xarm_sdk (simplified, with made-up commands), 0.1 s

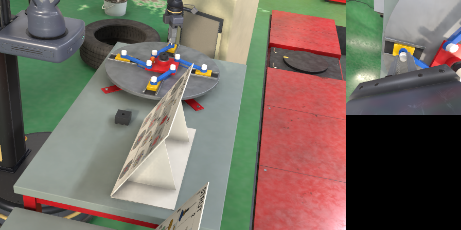R 518 272 106, 0 1 -100, 51 -86 -1, 20. Base. Camera 840 -1650 1011, -12 82 -56, 97 21 9
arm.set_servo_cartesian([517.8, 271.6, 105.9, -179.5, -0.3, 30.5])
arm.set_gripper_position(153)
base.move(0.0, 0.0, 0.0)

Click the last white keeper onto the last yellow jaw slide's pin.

arm.set_servo_cartesian([517.8, 272.1, 100.3, -179.5, -0.2, 30.5])
arm.set_gripper_position(0)
base.move(-0.1, 0.0, 0.0)
